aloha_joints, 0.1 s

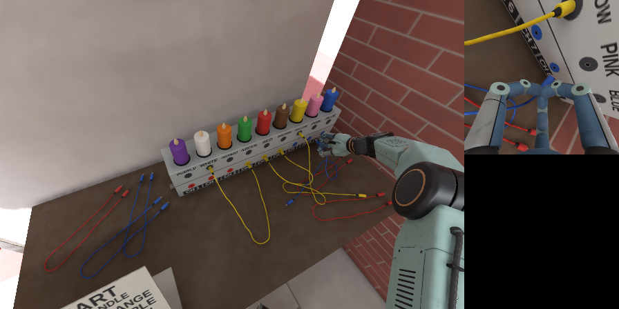R joints -4 59 59 59 41 -36, 730 189 81, 38 59 -71, 92 -17 35, 0, tips 0 -9 134, 4 3 131, -8 6 134. Torso joints 270. Base. Head 30 51. Camera 39 249 714, 54 32 -78, 51 -86 0
[-0.062, 1.022, 1.024, 1.023, 0.716, -0.620, 0.00, 0.000, -0.009, 0.134, 0.004, 0.003, 0.131, -0.008, 0.006, 0.134, 0.270, 0.000, 0.000, 0.000, 0.530, 0.890]

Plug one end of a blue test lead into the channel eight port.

[-0.086, 1.101, 0.935, 1.022, 0.672, -0.574, 0.08, 0.000, 0.009, 0.119, -0.014, -0.008, 0.113, 0.014, -0.009, 0.111, 0.270, 0.000, 0.000, 0.000, 0.530, 0.890]
